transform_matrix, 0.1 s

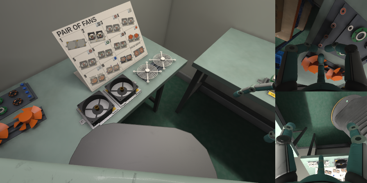R 297 -355 196, 0 0 -100, -24 97 0, 142, tips 0 -82 147, 71 41 147, -71 41 147. L 237 685 39, 0 0 -100, 94 35 0, 21, tips 0 19 132, 16 -10 133, -16 -9 133. Base. Camera 95 7 543, 57 5 -82, 8 -100 0
right matrix: -0.972 -0.236 0.002 0.297 -0.236 0.972 -0.001 -0.355 -0.002 -0.002 -1.000 0.196; gripper: 0.142; thumb: 0.000 -0.082 0.147; index: 0.071 0.041 0.147; middle: -0.071 0.041 0.147
left matrix: -0.345 0.939 0.000 0.237 0.939 0.345 0.002 0.685 0.001 0.001 -1.000 0.039; gripper: 0.021; thumb: 0.000 0.019 0.132; index: 0.016 -0.010 0.133; middle: -0.016 -0.009 0.133
base: 0.000 0.000 0.000

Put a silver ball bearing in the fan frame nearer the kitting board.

right matrix: -0.972 -0.236 0.002 0.297 -0.236 0.972 -0.001 -0.355 -0.002 -0.001 -1.000 0.196
left matrix: -0.345 0.938 0.001 0.237 0.938 0.345 0.001 0.684 0.001 0.001 -1.000 0.040
